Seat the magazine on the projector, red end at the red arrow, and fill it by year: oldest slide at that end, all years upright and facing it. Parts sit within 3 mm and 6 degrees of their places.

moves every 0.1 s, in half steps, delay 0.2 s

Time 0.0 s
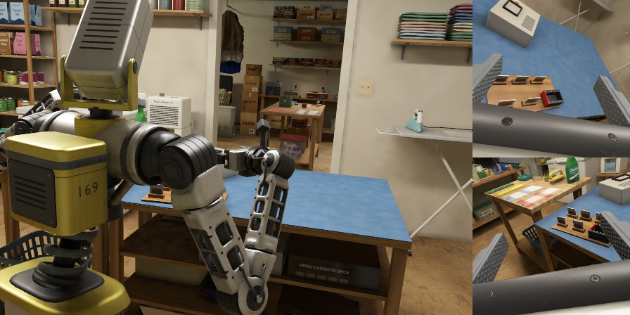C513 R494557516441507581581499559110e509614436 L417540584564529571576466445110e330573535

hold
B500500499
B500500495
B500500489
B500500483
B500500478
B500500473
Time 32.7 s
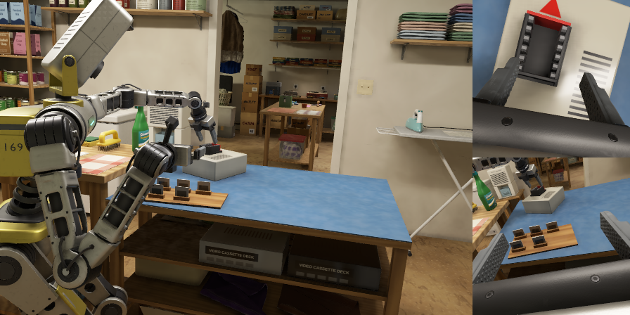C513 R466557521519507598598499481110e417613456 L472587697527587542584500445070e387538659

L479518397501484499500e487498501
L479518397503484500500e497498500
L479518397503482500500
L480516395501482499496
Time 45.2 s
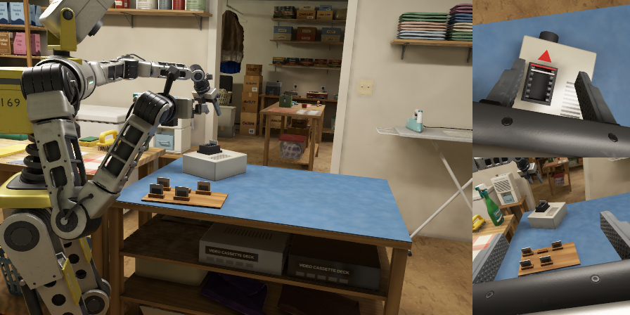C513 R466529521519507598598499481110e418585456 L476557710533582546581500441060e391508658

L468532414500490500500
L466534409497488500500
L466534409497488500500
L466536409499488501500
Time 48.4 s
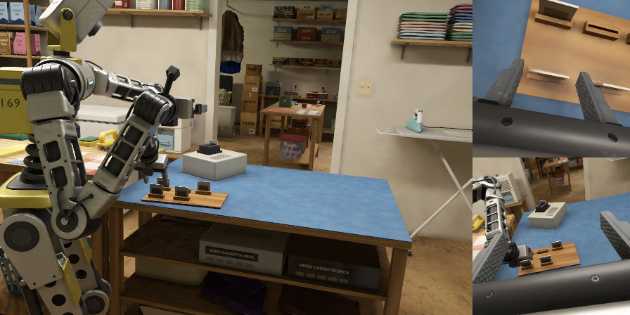C513 R466529521519507598598499481110e418585456 L433610603509583555599500484063e423534638

hold
L500502500500498500500
L500500500500498500484
L500500500500500500500
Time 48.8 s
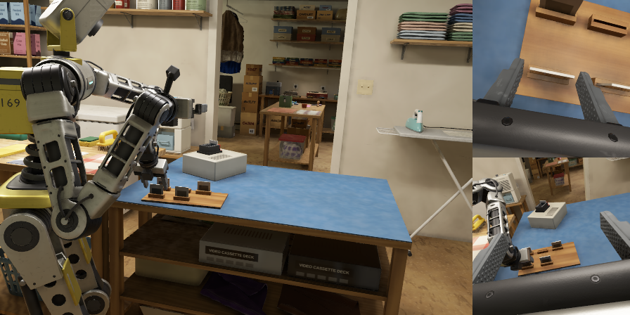C513 R466529521519507598598499481110e418585456 L433612603509583556599500484063e424535637

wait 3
L500500500500500500497
hold
hold
L500484500
L501466504
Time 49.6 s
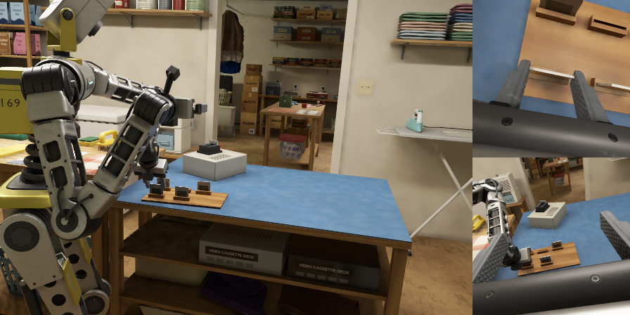C513 R466529521519507598598499481110e418585456 L433612603509583556599500484049e424535637

L507450521500502500500e489458520
L515444544501506499500
L524450569500510497500
L529462586500510497500
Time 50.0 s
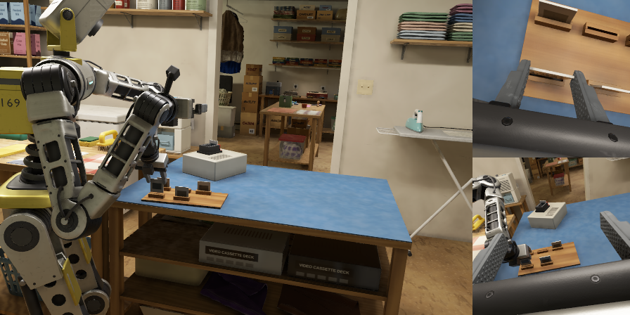C513 R466528521519507598598499481110e418585456 L435603606510583555599499483049e420527642

L534468593500512497500
L535472595500512497500
L534474596499512496500
L534476596500512497500e407490531
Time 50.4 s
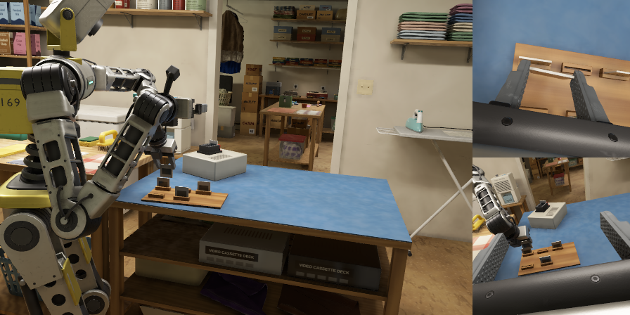C513 R466529521519507598598499481110e417585456 L442595624516583554597497475049e402518654

L534474596500512497500
L534474596500512497500
L534474596500514497500
L534474596500514497500
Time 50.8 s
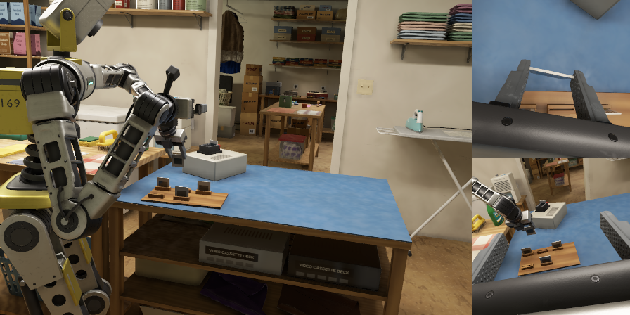C513 R466529521519507598598499481110e418585456 L450589648523583551594495466049e384516659

L535474595499512496500
L534474593499512496500
L534474593500512497500
L534474593500512497500
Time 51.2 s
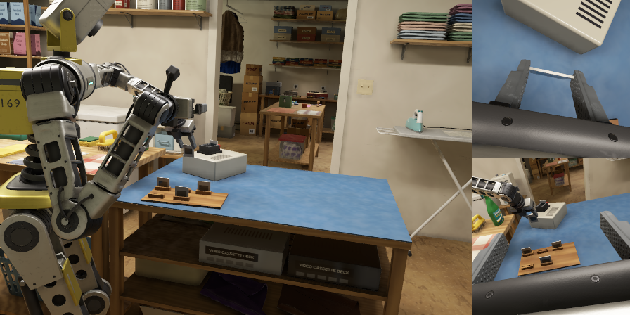C513 R466529521519507598598499481110e418585456 L457584666529583548591492458049e376516660

L535474595499512496500
L534474596499514496500
L532474595500514497500e524490499
L532476592500512497500e534486497
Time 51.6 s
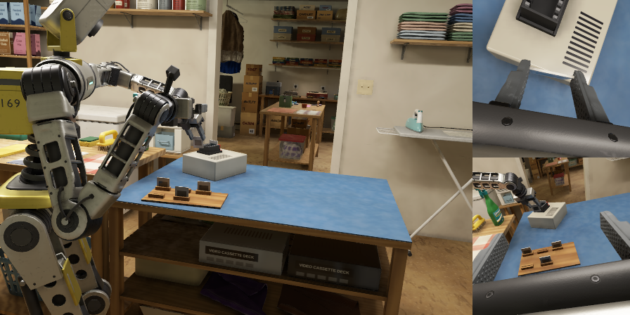C513 R466529521519507598598499481110e418585456 L465579686535582544586490450049e376515660

L532480589500512497500
L531490582500510497500
L524510564500508497500
L517526545500506500500
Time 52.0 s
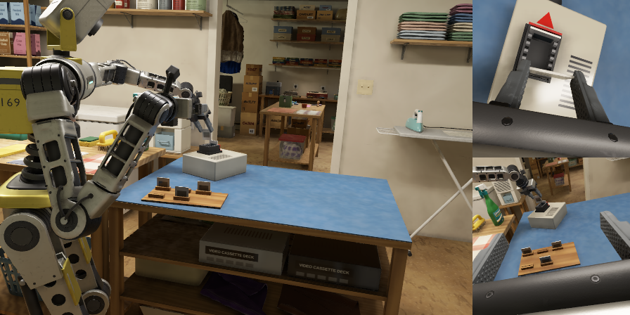C513 R466529521519507598598499481110e417585456 L473574706541582540581487443049e386514659

L508530523500504500500
L503526506
L500516500
hold
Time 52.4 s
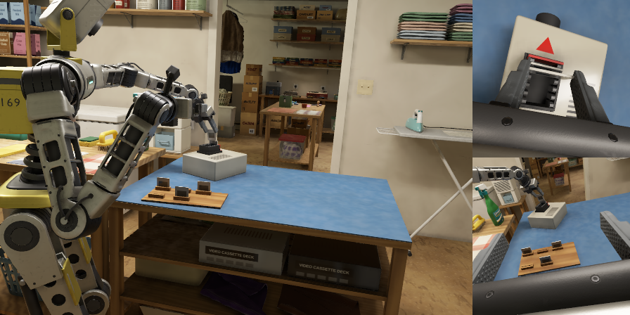C513 R466529521519507598598499481110e418585456 L476579715543582538579486440049e392516658

hold
L499500499
hold
hold
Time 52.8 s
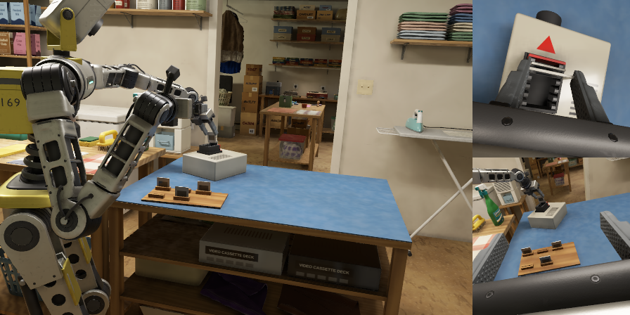C513 R466529521519507598598499481110e418585456 L476580715543582538579486440049e392517658

L500504500
L499510499
L497512500
L497512503
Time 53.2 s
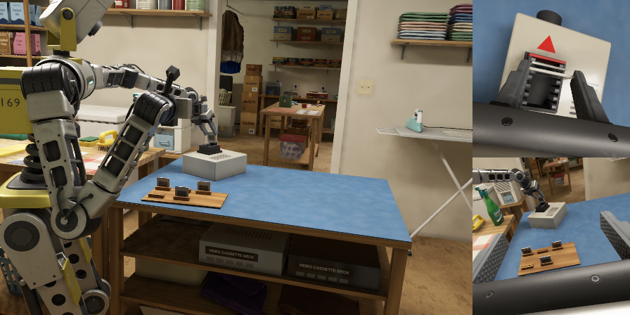C513 R466529521519507598598499481110e418585456 L476581714543582538579486440049e392517658

L499510501501500501500
L501510499501500504500
L501510499504500507500
L501512499506500508500
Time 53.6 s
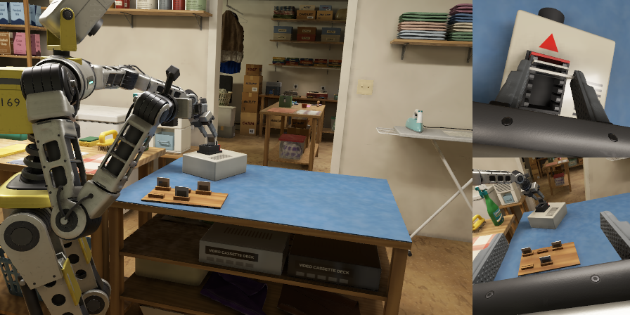C513 R466529521519507598598499481110e418585456 L475583715543582539579487440049e393518658

L501510499506500508500
L503510497506498506500
L504510499507500507500
L503510500504500507500
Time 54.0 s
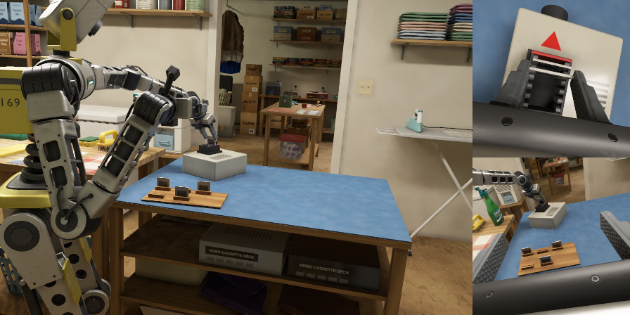C513 R466529521519507598598499481110e418585456 L476585714538582542579494439049e395518657

L501510499501500504500
L500512497501500501500
L500512500
L500512500
